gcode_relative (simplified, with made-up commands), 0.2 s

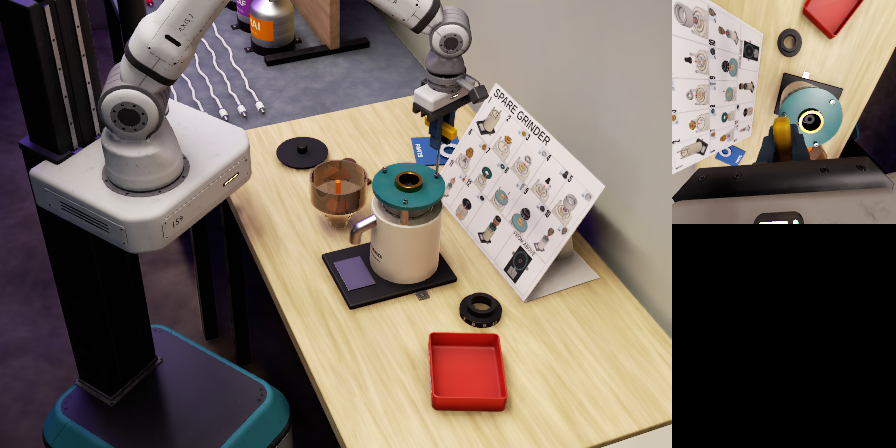R 521 308 301, 0 1 -100, -26 -96 -1, 16. Base. Camera 1201 -1017 1343, -43 63 -64, 82 57 0

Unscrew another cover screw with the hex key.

G91 G1 X-0.1 Y1.1 Z0.0 A-0.2 B0.0 C23.3 S0.0
